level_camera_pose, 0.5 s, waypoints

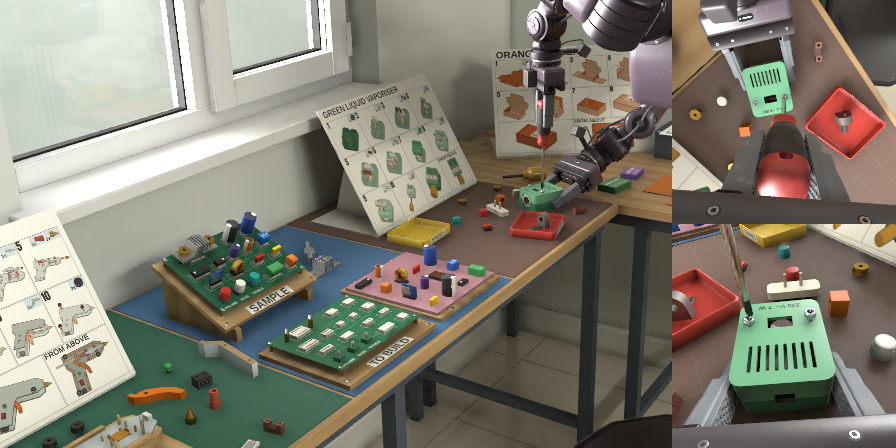R 441 720 1984, -81 45 -38, -42 0 91, 66. L 425 526 1952, 0 100 0, 14 0 -99, 31. Base. Camera 1478, -2 36 93, 100 6 0
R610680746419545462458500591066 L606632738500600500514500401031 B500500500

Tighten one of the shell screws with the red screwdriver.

R610680746419545462458501591056 L606631738499600499594500466022
